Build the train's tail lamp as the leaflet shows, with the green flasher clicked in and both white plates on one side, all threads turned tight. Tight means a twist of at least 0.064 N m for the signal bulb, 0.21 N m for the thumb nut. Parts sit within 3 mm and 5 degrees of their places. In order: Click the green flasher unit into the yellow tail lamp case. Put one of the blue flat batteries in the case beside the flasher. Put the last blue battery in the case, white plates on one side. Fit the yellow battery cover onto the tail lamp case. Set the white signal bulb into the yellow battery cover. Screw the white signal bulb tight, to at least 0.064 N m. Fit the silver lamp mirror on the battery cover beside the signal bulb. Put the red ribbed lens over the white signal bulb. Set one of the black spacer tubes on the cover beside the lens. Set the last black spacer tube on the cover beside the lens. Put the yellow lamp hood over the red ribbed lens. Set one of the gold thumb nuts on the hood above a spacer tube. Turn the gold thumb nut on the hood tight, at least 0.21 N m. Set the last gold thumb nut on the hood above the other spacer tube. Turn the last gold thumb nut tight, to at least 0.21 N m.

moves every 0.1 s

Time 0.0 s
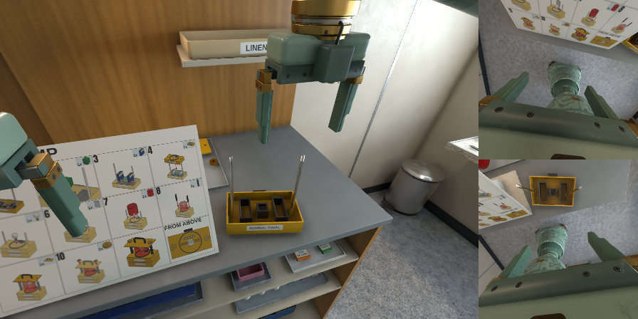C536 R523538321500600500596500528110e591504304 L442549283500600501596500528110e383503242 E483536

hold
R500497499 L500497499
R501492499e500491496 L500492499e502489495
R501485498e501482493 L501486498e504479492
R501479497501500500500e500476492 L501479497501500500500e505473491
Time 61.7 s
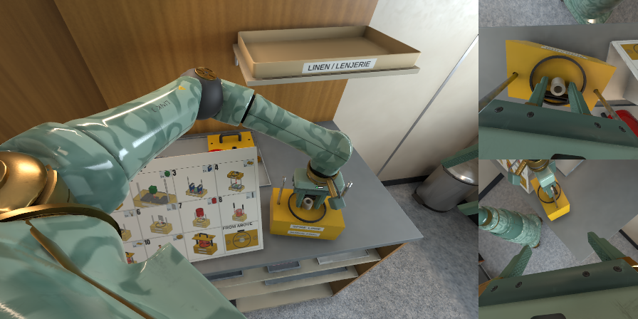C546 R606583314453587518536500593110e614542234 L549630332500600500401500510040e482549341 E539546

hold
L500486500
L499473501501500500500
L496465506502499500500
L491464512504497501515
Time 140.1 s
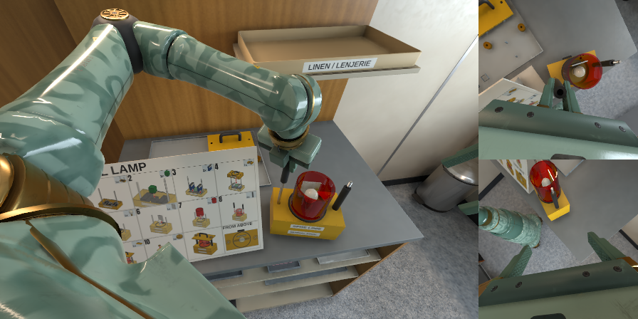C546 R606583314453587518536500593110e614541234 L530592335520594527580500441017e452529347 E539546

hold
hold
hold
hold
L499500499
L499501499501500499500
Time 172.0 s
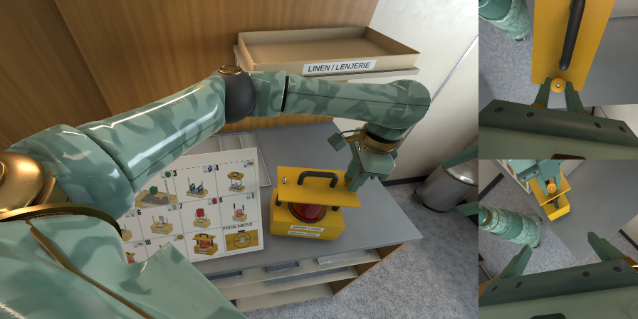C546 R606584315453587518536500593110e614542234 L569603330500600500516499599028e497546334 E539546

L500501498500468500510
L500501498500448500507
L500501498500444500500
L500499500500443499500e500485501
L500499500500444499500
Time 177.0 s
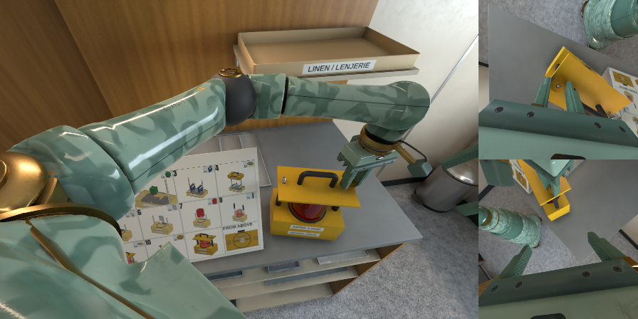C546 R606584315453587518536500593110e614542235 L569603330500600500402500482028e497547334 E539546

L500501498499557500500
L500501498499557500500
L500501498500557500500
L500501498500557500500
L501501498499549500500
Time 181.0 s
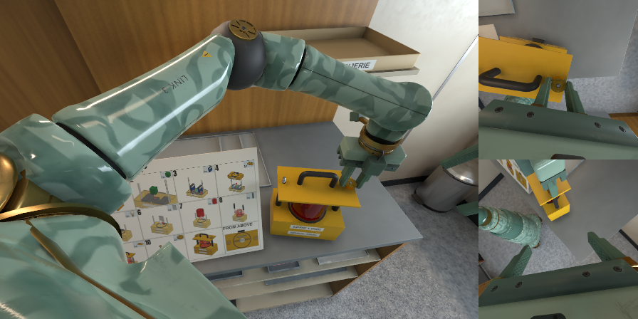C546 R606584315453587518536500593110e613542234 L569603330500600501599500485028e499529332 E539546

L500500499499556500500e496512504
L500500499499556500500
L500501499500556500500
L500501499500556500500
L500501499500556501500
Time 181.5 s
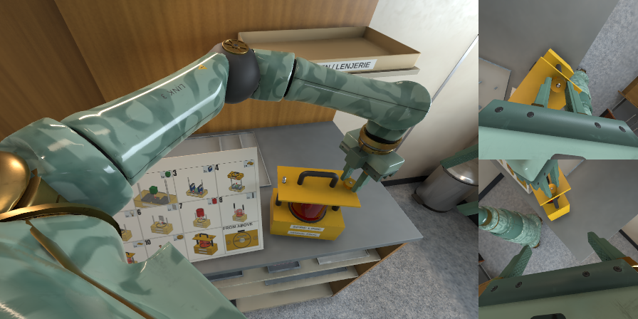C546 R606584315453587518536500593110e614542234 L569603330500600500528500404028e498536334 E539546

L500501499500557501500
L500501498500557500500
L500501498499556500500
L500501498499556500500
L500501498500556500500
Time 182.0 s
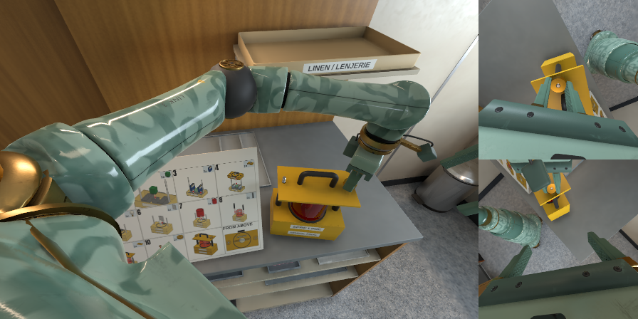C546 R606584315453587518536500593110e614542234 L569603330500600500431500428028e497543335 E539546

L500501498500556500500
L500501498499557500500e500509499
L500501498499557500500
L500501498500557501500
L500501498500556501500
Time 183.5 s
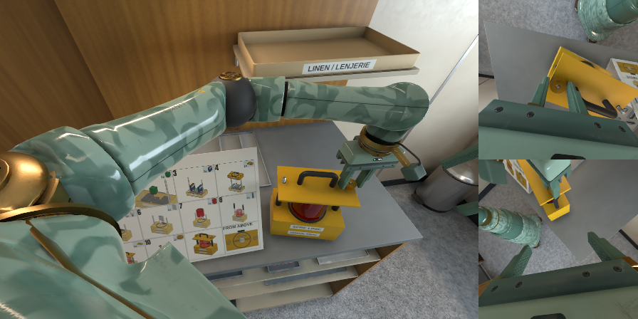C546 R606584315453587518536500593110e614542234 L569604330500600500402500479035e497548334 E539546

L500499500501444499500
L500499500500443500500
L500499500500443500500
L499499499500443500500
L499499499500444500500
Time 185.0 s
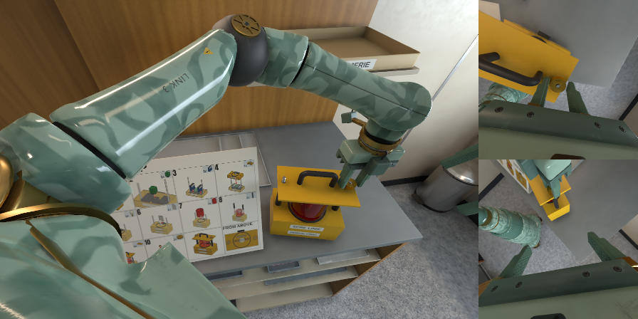C546 R606584315453587518536500593110e613542234 L569603330500600500598500521035e500527332 E539546

L499499500501444499500
L500499499500448499500
L500499499500467500500
L500499500500488500500
hold
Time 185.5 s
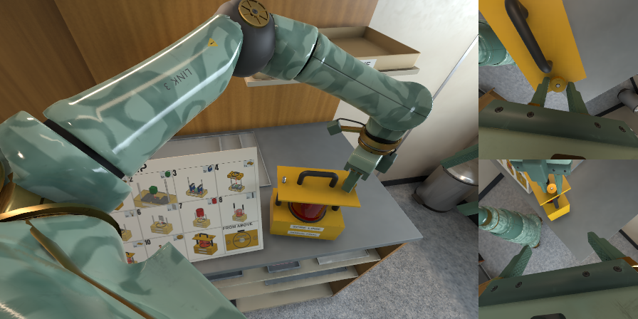C546 R606584315453587518536500593110e613542234 L569603330500600500568500573035e501523329 E539546

hold
L499500499500524500490e500502501
L499500499500547500500
L500500499500556500500
L500500499500556501500
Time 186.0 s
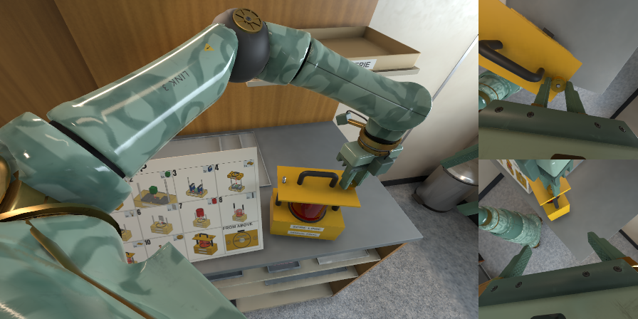C546 R606584315453587518536500593110e614542234 L569603330500600500599500517028e500526331 E539546

L500500499500556501500
L500500499499556500500
L500500499499557500500
L500500499500556500500
L500500499500557500500
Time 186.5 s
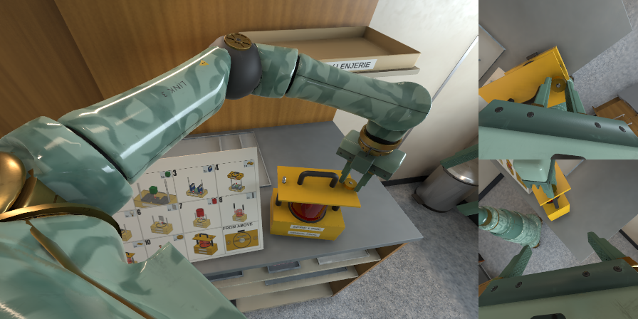C546 R606584315453587518536500593110e614542234 L569603330500600500564500423028e498534334 E539546

L500500499499557500500
L500500499499556500500e499511501
L500500499500556500500
L500501498500556500500
L500501498500557500500
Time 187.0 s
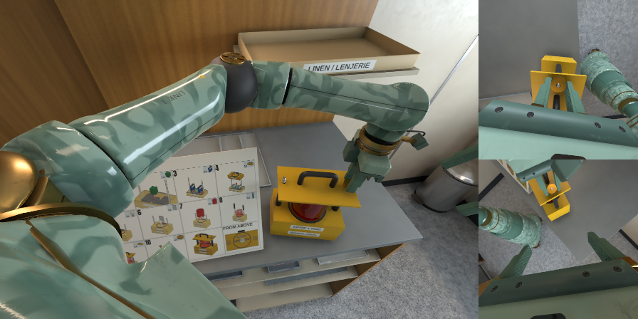C546 R606584315453587518536500593110e614542234 L569604330500600501466501406028e497541335 E539546

L500501498499557500500
L500501498499556501500
L500501498500556501500
L500501498500557500500
L500501498499557500500
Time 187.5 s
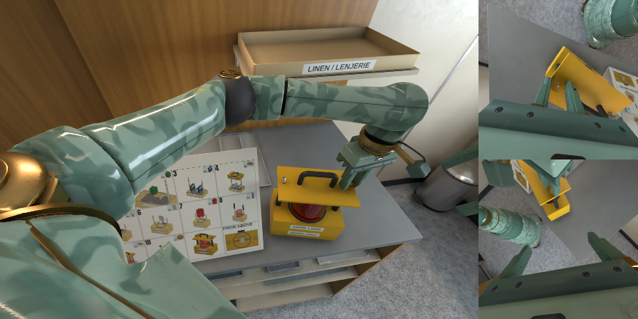C546 R606584315453587518536500593110e613542234 L569604330500600501404500472028e497548334 E539546

L500501497499557500500
L500501497499556500500
L500501497499557500500
L500501497499557500500
L500501497500549500500
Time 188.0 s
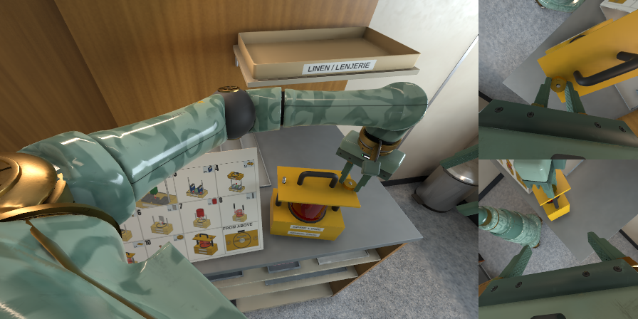C546 R606584315453587518536500593110e613542234 L569604330500600500434500575028e497554333 E539546

L500501497500510500500
L500501498500469500510
L500501498499447500507
L500499499500442500500
L499499500500443500500
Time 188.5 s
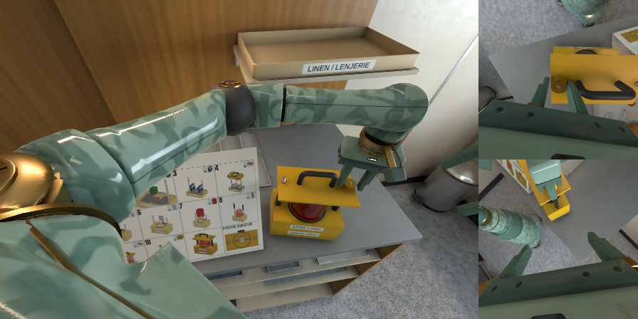C546 R606584315453587518536500593110e613542235 L569604330500600500402500520035e497552333 E539546

L499499499500444500500e500485503
L499499500500444500500
L500499500500443500500
L500499500501444500500
L499499499501444500500
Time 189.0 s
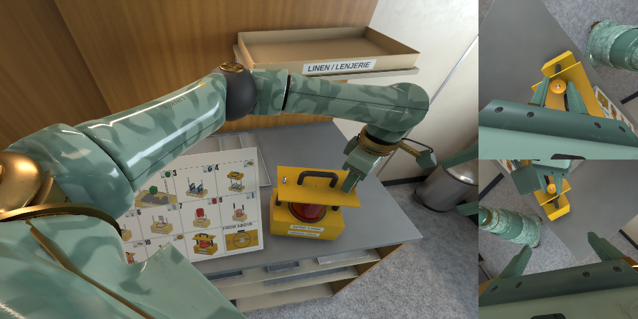C546 R606584315453587518536500593110e613542234 L569604330500600500426500433035e497545334 E539546

L499499499500444499500
L500500500500443499500
L500499500500443500500
L500499500500444500500
L500499499500444500500
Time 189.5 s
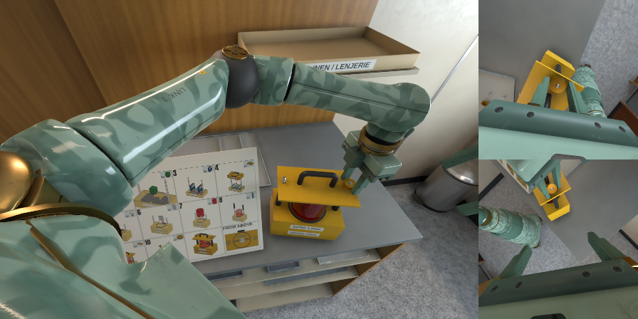C546 R606584315453587518536500593110e613542234 L569604330500600500531500405035e497538334 E539546

L499499500500444500500e501484498
L499499500500443500500
L499499500500443499500
L500500499500444499500
L500499499500444500500
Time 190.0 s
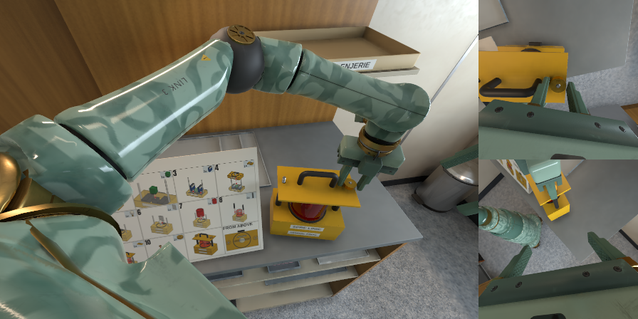C546 R606584315453587518536500593110e614542234 L569604330500600500598500479035e499531333 E539546

L500499500500444500500
L499499500501444500500
L499499500501444500500e505484493
L500499500500448499500
L500499500500467499500
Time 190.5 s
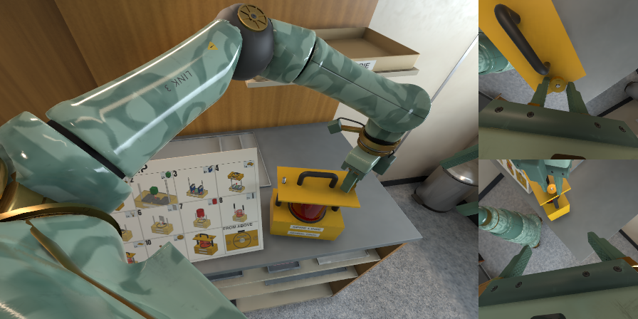C546 R606584315453587518536500593110e613542235 L569605330500600500572500570035e501524330 E539546

hold
hold
hold
L499499499500523500489
L499499499500546500500
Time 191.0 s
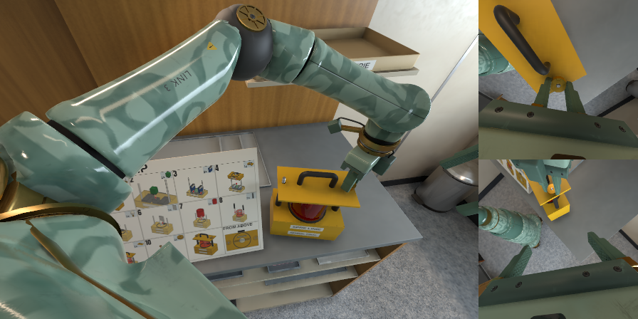C546 R606584315453587518536500593110e613542235 L569604330500600500583500555027e501524330 E539546

L500500500500556500500
L500500500500557501500e496512504
L500500500500556501500
L500500500500556500500
L500500499499556500500
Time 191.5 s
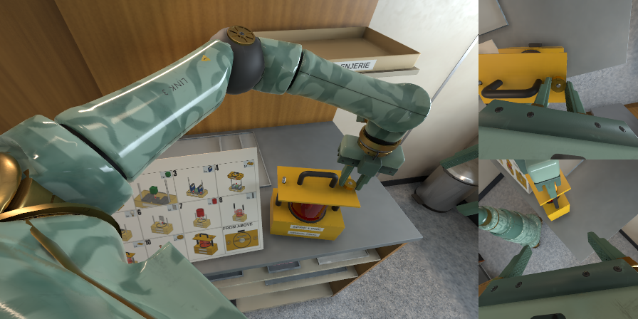C546 R606584315453587518536500593110e613542235 L569604330500600500590500456028e499531333 E539546

L500501499499557500500
L500501499500557500500
L500501499500557500500
L500501499500556500500
L500501499499556501500
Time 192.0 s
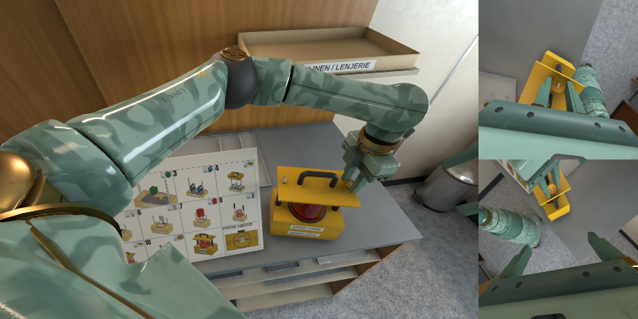C546 R606584315453587518536500593110e614542234 L569604330500600500507500400028e497539335 E539546

L500501499499556501500e499510500
L500501498500556500500
L500501498500557500500
L500501498499557500500
L500501498499557500500
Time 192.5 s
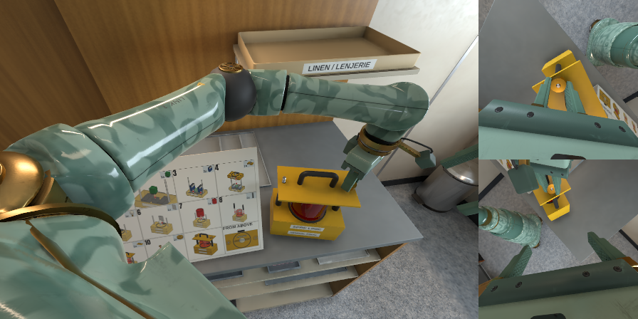C546 R606584315453587518536500593110e614542234 L569604330500600500417500444028e497545335 E539546

L500501498499556500500
L500501498499556500500
L500501497500557500500
L500501497500557500500
L500501497499556501500
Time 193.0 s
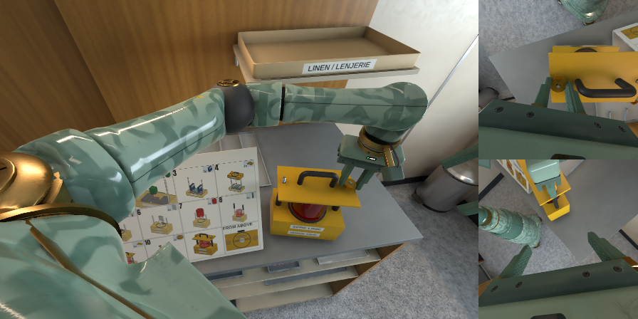C546 R606584315453587518536500593110e614542234 L569604330501600500410500543028e496551334 E539546

L500501497499557501500
L500501497500549500500
L500501497500510500500
L500501498500469500510
L500501498500448500507
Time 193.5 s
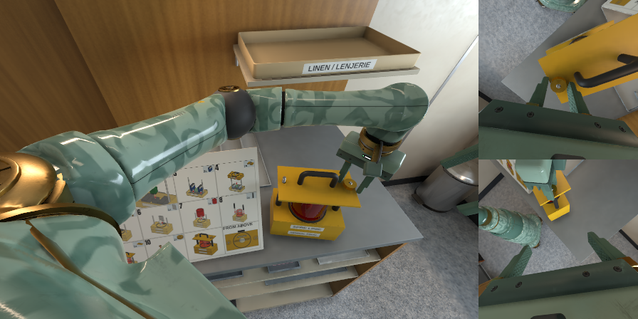C546 R606584315453587518536500593110e614542234 L569604330500600501420500560038e497554333 E539546

L500500498500442500500
L499499499500442500500
L499499500500444499500
L500499500500444499500
L500500499500444500500e501485501
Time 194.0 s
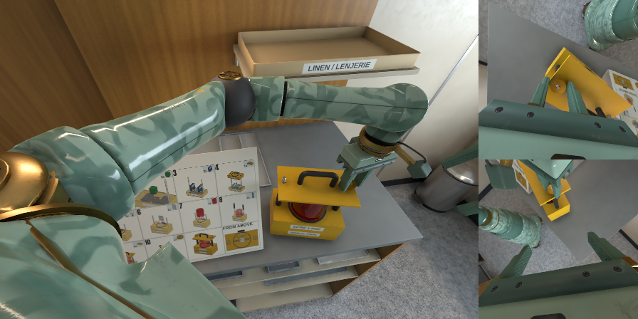C546 R606584315453587518536500593110e614542234 L569604330501600500409501459035e496548334 E539546

L499499500500443500500
L499499500500444500500
L499499500500444500500
L500499500500444500500
L500499499500444500500
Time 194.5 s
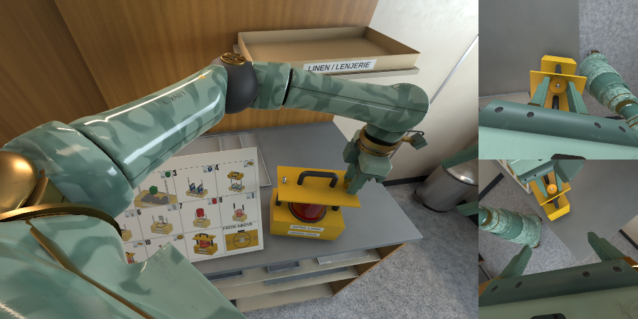C546 R606584315453587518536500593110e613542234 L569604330500600500489500401035e497541334 E539546

L500500499500444500500
L499499500500443500500
L499499500500444500500
L500499499500444499500
L500499500501444499500e503483497
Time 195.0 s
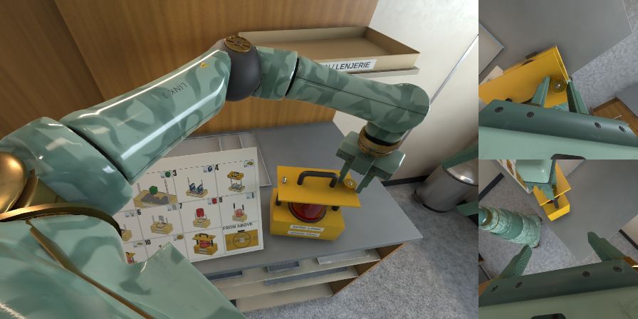C546 R606584315453587518536500593110e613542234 L569604330501600500581500441035e498535334 E539546

L499499500500443500500
L499499500500444500500
L500499500500444500500
L500499500500444500500
L500499499500444500500
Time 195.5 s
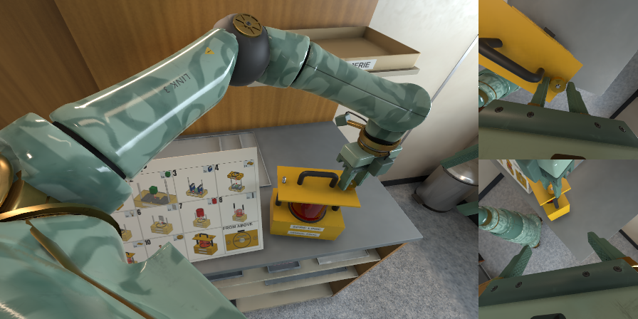C546 R606584315453587518536500593110e613542234 L569604330500600500595500530035e500527331 E539546

L499499499501447499500
L499499500501467499500
L499500500500488500500
hold
hold
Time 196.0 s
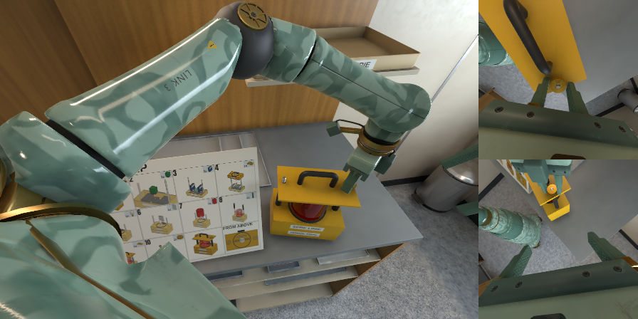C546 R606584315453587518536500593110e614542234 L569604330500600500568500573035e501524330 E539546

L500499499500521500466
L500499499500542500500e497508504
L499500500500550500500
L499500500500550500500
L500500500500550500500
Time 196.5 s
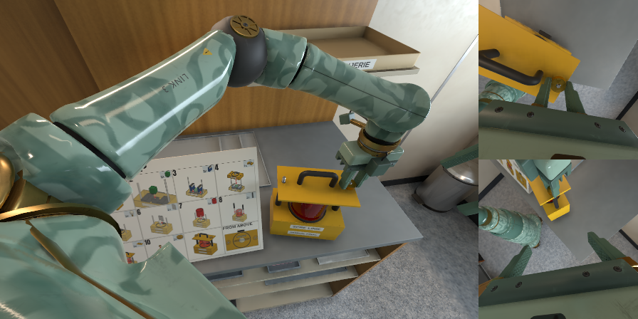C546 R606584315453587518536500593110e613542234 L569604330500600500600500505027e499528332 E539546

L500500500500550501500
L500500500500550501500
L500500500500551501500
L500500499500550501500
L500500499500550501500e498510501
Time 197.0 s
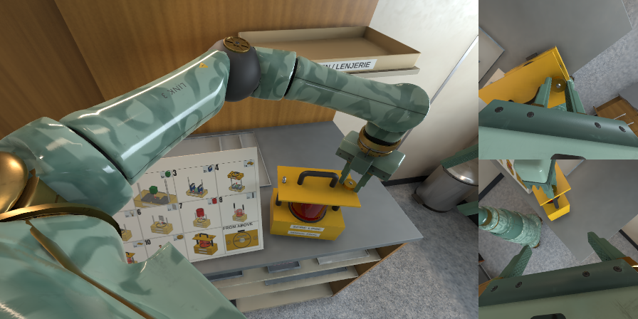C546 R606584315453587518536500593110e614542234 L569604330501600500564500423027e498535334 E539546

L500500499500551501500
L500500499500551501500
L500500499500551501500
L500500499499551501500
L500501498499551500500
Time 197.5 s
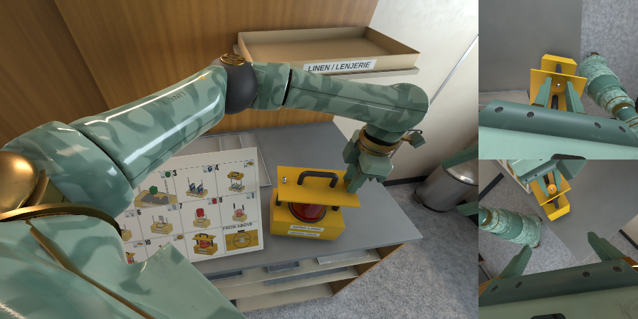C546 R606584315453587518536500593110e614542234 L569604330500600500475500403027e497541335 E539546

L501501498499549500500
L501501498499540500500
L500500498500531500500
L500500498500526500500
L500500498499526500500e500502500
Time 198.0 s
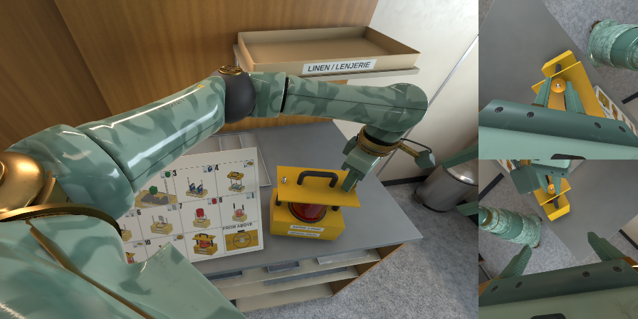C546 R606584315453587518536500593110e613542234 L569604330500600501425501434027e496546334 E539546

L500500498499526500500
L500500498500525500500
L500500498500525500500
L500500498500526500500
L500500497500526501500
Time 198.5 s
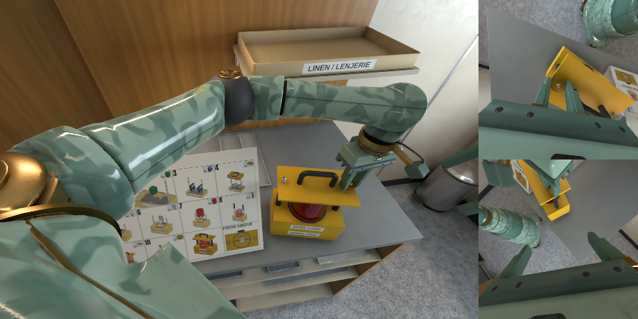C546 R606584315453587518536500593110e614542234 L569604330501600501402501479027e496548334 E539546

L500500497500525501500
L500500497499519500500
L500500497499513500500
L500500497499510500500
L500500497499509500500
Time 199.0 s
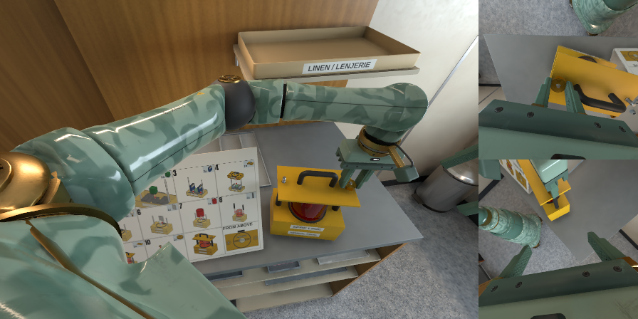C546 R606584315453587518536500593110e614542234 L569604330500600500400500507027e496550334 E539546

L500500497500509500500
L500500497500510500500
L500500497499510500500
L500499499500496500500
hold
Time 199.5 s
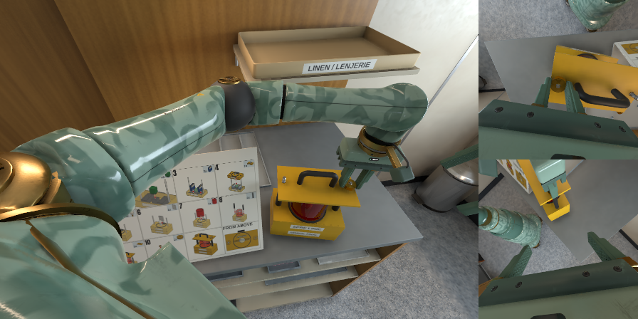C546 R606584315453587518536500593110e614542234 L569604330500600501401500512027e496550334 E539546

hold
hold
hold
L500499499500506500500
L500499499500512500500
L500499499500515500500
